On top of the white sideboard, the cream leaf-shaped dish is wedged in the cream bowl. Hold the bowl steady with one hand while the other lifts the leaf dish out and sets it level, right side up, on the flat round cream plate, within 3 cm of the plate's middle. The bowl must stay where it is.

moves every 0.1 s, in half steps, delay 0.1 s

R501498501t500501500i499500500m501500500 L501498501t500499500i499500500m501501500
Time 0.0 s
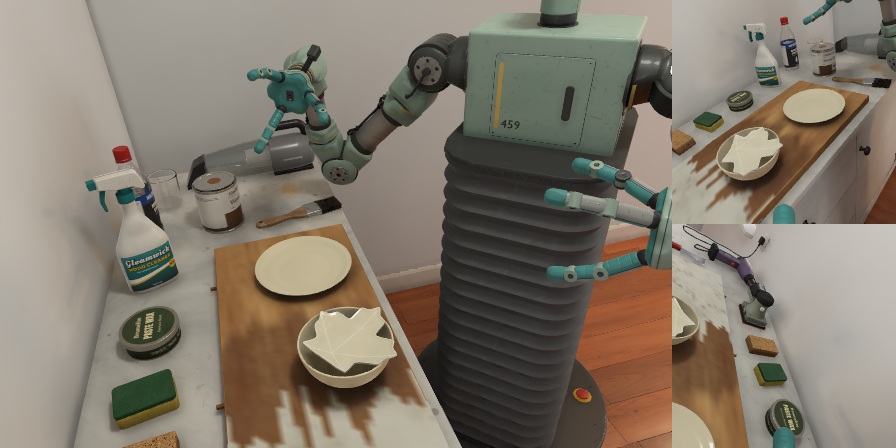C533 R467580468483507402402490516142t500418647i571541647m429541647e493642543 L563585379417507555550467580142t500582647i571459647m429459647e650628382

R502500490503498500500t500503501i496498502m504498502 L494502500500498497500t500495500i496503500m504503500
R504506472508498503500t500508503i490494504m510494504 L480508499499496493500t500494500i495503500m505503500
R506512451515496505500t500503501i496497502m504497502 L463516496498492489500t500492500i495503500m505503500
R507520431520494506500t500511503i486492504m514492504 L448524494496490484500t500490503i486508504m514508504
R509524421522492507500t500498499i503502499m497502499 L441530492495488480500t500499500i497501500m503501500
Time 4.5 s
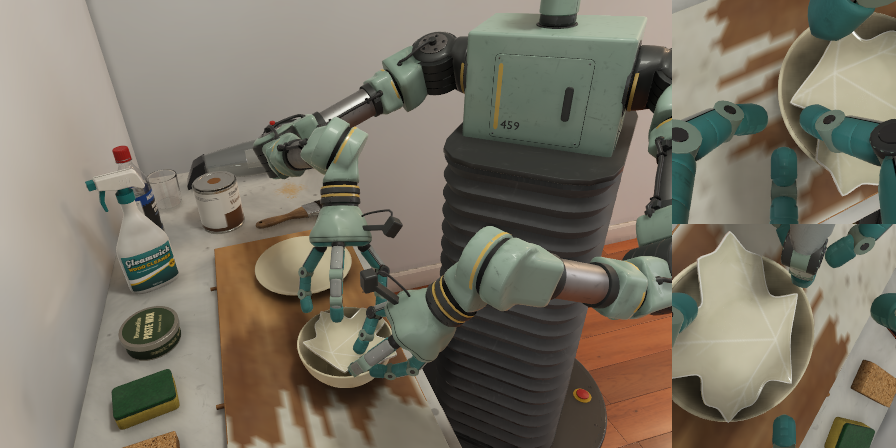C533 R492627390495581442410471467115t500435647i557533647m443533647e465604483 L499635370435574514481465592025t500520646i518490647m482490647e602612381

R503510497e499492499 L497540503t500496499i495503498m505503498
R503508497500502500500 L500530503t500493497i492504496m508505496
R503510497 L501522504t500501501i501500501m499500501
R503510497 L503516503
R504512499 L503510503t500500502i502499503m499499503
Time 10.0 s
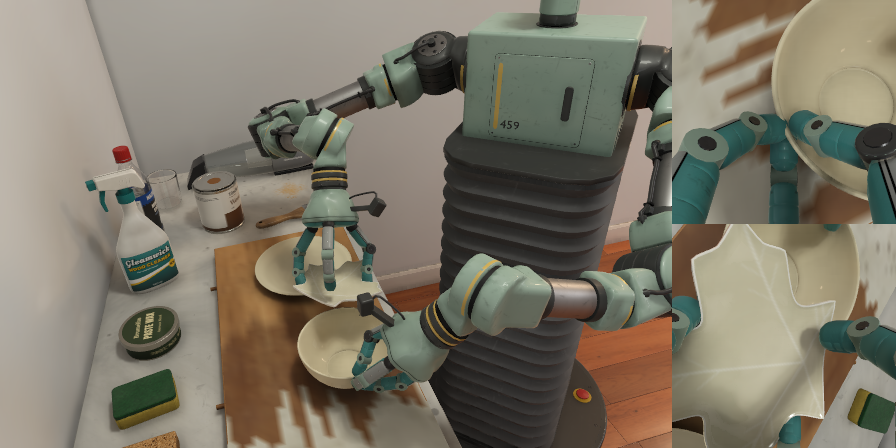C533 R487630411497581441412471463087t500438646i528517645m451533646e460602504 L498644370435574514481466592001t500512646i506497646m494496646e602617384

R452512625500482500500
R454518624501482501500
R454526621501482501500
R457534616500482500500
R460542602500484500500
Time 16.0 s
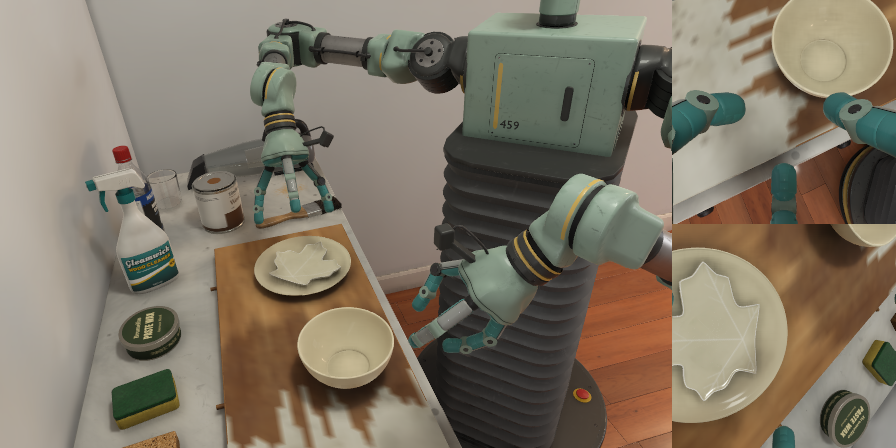C533 R471621452511581442422471444142t500421646i569540647m431540647e467569557 L521618367435574514481466592056t500536647i531482646m469482647e620608372

done
